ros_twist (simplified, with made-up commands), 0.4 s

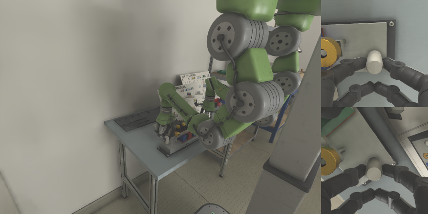R 353 -169 70, 0 0 -100, 82 -57 0, 17, tips 19 -17 147, 18 16 147, -18 7 143, -18 -6 143. L 381 155 69, 0 0 -100, 6 100 0, 17, tips 19 16 147, 18 -17 147, -18 -6 143, -18 6 143. Base. Camera -143 639 551, 70 -59 -40, -63 -77 4

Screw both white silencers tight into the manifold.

right_twist: {linear: {x: 0.001, y: -0.002, z: -0.002}, angular: {x: 0.00, y: 0.01, z: 0.13}}
right_gripper: {position: 0.015}
right_thumb: {thumb_x: -0.001, thumb_y: -0.029, thumb_z: 0.008}
right_index: {index_x: 0.000, index_y: 0.035, index_z: 0.013}
right_middle: {middle_x: 0.000, middle_y: 0.012, middle_z: 0.003}
right_ring: {ring_x: 0.000, ring_y: -0.012, ring_z: 0.003}
left_twist: {linear: {x: -0.002, y: 0.002, z: 0.000}, angular: {x: 0.00, y: 0.00, z: 0.15}}
left_gripper: {position: 0.004}
left_thumb: {thumb_x: 0.001, thumb_y: 0.033, thumb_z: 0.012}
left_index: {index_x: 0.000, index_y: -0.043, index_z: 0.016}
left_middle: {middle_x: 0.000, middle_y: -0.016, middle_z: 0.006}
left_ring: {ring_x: 0.000, ring_y: 0.016, ring_z: 0.005}
cmd_vel: {linear: {x: 0.000, y: 0.000}, angular: {z: 0.000}}
